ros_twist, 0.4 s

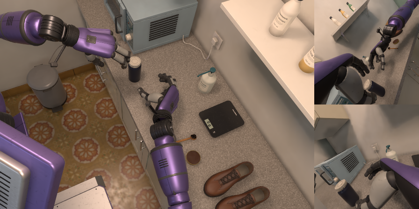R 775 395 132, -15 87 -47, 98 18 1, 110, tips 26 13 218, 41 149 219, 11 150 219, -17 71 115, -37 68 104. L 603 514 263, 33 8 -94, -83 49 -25, 90, tips 26 -24 218, 42 -140 219, 11 -140 219, -17 -71 115, -37 -69 104. Camera 380 -247 1344, 27 38 -88, 90 -43 8

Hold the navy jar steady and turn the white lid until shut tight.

right_twist: {linear: {x: 0.016, y: -0.086, z: 0.000}, angular: {x: 0.00, y: 0.00, z: 0.00}}
right_gripper: {position: 0.110}
right_thumb: {thumb_x: 0.000, thumb_y: 0.000, thumb_z: 0.000}
right_index: {index_x: 0.000, index_y: 0.000, index_z: 0.000}
right_middle: {middle_x: 0.000, middle_y: 0.000, middle_z: 0.000}
right_ring: {ring_x: 0.000, ring_y: 0.000, ring_z: 0.000}
right_little: {little_x: 0.000, little_y: 0.000, little_z: 0.000}
left_twist: {linear: {x: -0.023, y: -0.005, z: 0.005}, angular: {x: 0.01, y: -0.03, z: 0.06}}
left_gripper: {position: 0.090}
left_thumb: {thumb_x: 0.000, thumb_y: 0.000, thumb_z: 0.000}
left_index: {index_x: 0.000, index_y: 0.000, index_z: 0.000}
left_middle: {middle_x: 0.000, middle_y: 0.000, middle_z: 0.000}
left_ring: {ring_x: 0.000, ring_y: 0.000, ring_z: 0.000}
left_little: {little_x: 0.000, little_y: 0.000, little_z: 0.000}
